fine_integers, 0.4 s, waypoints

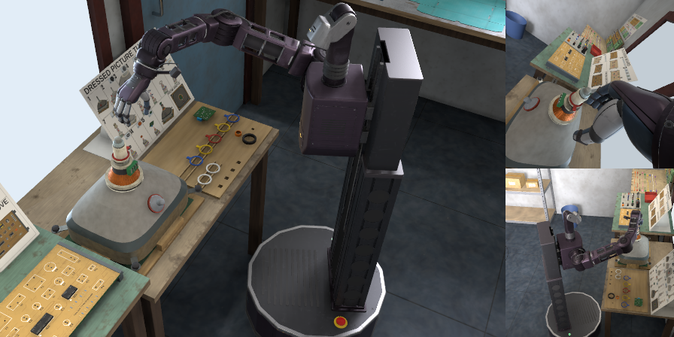R 573 90 1058, 1 2 -100, 65 76 2, 52, tips 12 7 105, 17 71 105, 3 72 105, -10 72 102, -23 74 92. Base. Camera 255 1304 2067, 0 -72 -70, -100 -3 3
57312,9026,105765,-10937,-29440,-298,5162,1230,725,10464,1732,7133,10539,282,7160,10494,-1021,7150,10190,-2299,7374,9199,0,0,0

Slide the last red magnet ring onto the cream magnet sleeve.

50277,-2886,98970,-4399,-31159,-281,5136,1229,734,10466,1734,7116,10539,282,7144,10492,-1019,7166,10191,-2289,7372,9199,6,6,1
